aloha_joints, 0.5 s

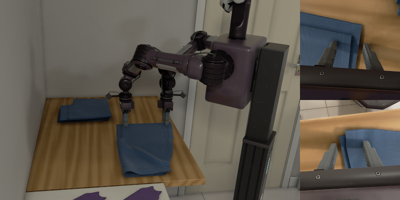R joints 87 29 -113 106 -64 -4 126, 389 -73 22, -7 8 -99, -63 77 11, 49. L joints 91 1 -126 58 -65 21 9, 556 66 22, -7 8 -99, 63 -77 -11, 49. Torso joints 738. Base. Camera -322 1469 813, 43 -82 -37, -87 -48 6
[1.596, 0.014, -2.206, 1.005, -1.135, 0.360, 0.160, 0.45, 1.521, 0.499, -1.968, 1.845, -1.109, -0.071, 2.196, 0.44, 0.738, 0.000, 0.000, 0.000]

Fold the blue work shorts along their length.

[1.583, 0.008, -2.211, 0.990, -1.128, 0.358, 0.157, 0.45, 1.506, 0.492, -1.973, 1.831, -1.099, -0.080, 2.188, 0.44, 0.738, 0.000, 0.000, 0.000]
